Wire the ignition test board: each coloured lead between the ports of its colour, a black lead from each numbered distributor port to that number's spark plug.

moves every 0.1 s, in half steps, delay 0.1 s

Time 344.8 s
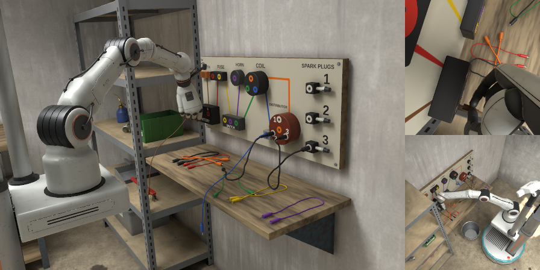C515 R483588693494562578528576442000t522553655i526578658m509564589r486561580l469559572e432505566

hold
R501498496
hold
hold
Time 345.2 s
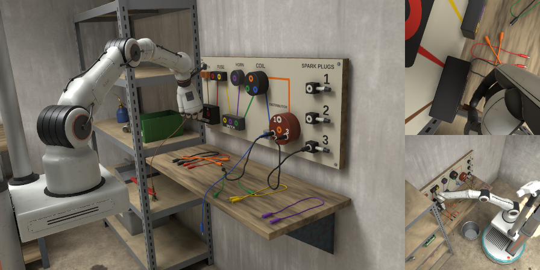C515 R484588694494562578528576442000t522553655i526578658m509564589r486561580l469559572e432506566

hold
hold
hold
hold
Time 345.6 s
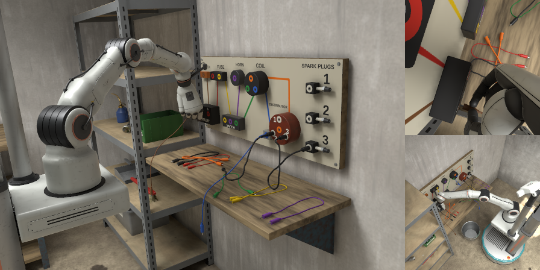C515 R484588694494562578528576442000t522553655i526578658m509564589r486561580l469559572e432506566

hold
hold
R499498496500502502500
R500498498499504504500
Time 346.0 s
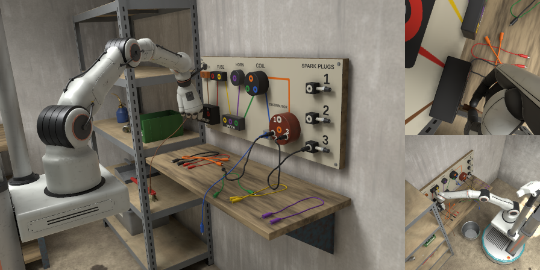C515 R484588694494562578528576442000t522553655i526578658m509564589r486561580l469559572e432506566

R502498498497504504500
R506498501497504504500
R508498503
R510498501
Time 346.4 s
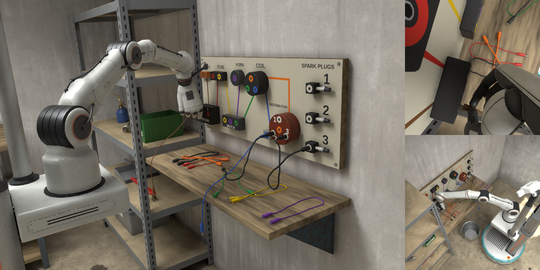C515 R484588695495563577524576440000t521553654i526578658m509564589r486561580l469559572e433510568

R512498502
R514498504
R515498506
R515498506t509525486i506474482
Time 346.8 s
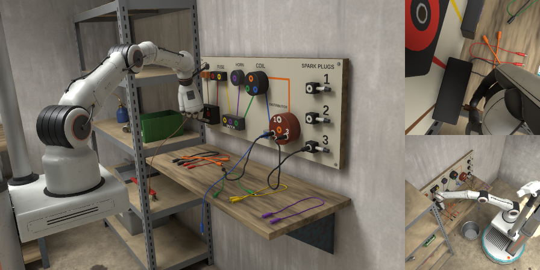C515 R485588695495563577524576439000t519553654i526578658m509564589r486561580l469559572e434511569

hold
R512496504
hold
hold
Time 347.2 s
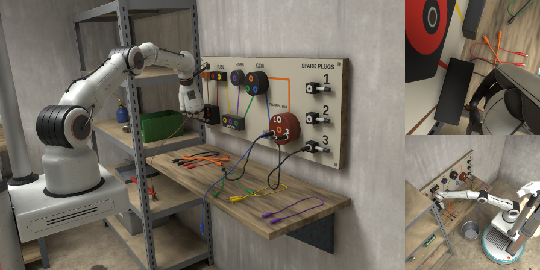C515 R486588695495563577523576439000t518554654i526578658m509564589r486561580l469559572e434513569

hold
hold
hold
hold
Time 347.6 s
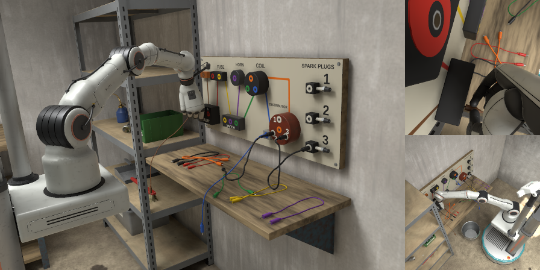C515 R486588695495563577523576439000t518554654i526578658m509564589r486561580l469559572e434513569

hold
Rt509524487i505475483
R502500498t505512495i503487493
R497500496t500499500i500499500
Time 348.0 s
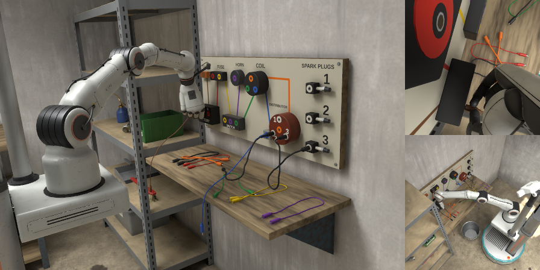C515 R486588696495563577523576439000t518554654i526578658m509564589r486561580l469559572e434513570

Ri499501500
R499500496t499498500i499502500
Rt500498500i500502500
Rt500497500i499503500
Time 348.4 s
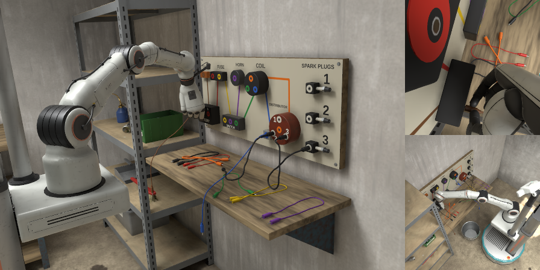C515 R487588695495563578524576440000t518552654i526580658m509564589r486561580l469559572e434511569

R491502493503498494500t503492501i498509499m500499507r500497504l500499502
R485502488508494487500t506491501i499508499m500499508r500497509l501497508
R484500486510494485500t505495501i499505499m500500508r500499507l501498506
R484500484508496485500t503501500i500500499m500500508r500499504l502497505
